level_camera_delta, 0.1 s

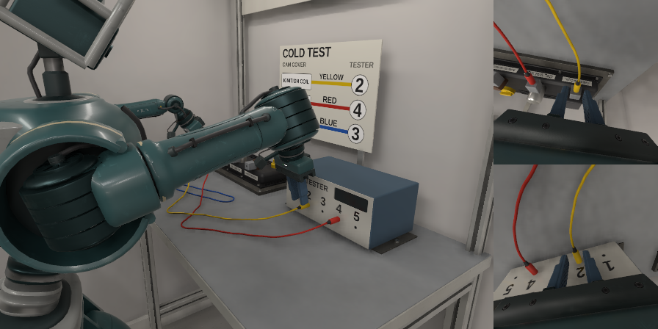R 135 351 840, 20 97 11, -48 0 88, 28. L -156 314 1270, 51 81 28, -48 0 88, 28. Base. Camera 424, 0 29 96, 100 1 0

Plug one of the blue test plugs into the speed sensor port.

R489486492497517505500 L488479482497516507500 B500500500
